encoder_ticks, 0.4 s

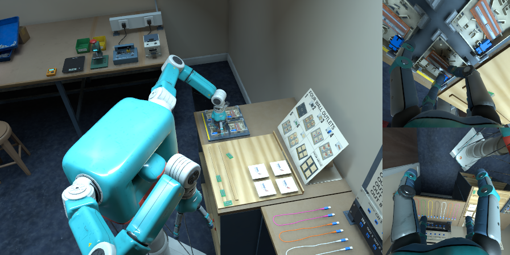R joints 96 53 -49 103 113 -115 -11, 382 -172 1314, 0 0 -100, 0 100 0, 126, tips 0 -73 123, 72 0 123, 0 72 123, -72 0 123. L joints -55 74 15 104 -103 55 29, 115 626 878, 1 0 -100, 80 60 0, 11, tips 0 12 122, 75 0 121, 0 -12 122, -76 0 121. Torso joints 567. Base. Camera 682 -598 2170, -38 62 -69, 88 47 -7
3140,2649,1489,3219,3333,744,1918,126,0,-73,123,72,0,123,0,72,123,-72,0,123,1420,2891,2222,3232,873,2674,2382,11,0,12,122,75,0,121,0,-12,122,-76,0,121,567,0,0,2048

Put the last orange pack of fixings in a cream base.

3140,2649,1489,3219,3333,744,1918,126,0,-73,123,72,0,123,0,72,123,-72,0,123,1432,2888,2205,3230,863,2670,2382,0,0,3,117,75,0,121,0,2,114,-76,0,121,567,0,0,2048
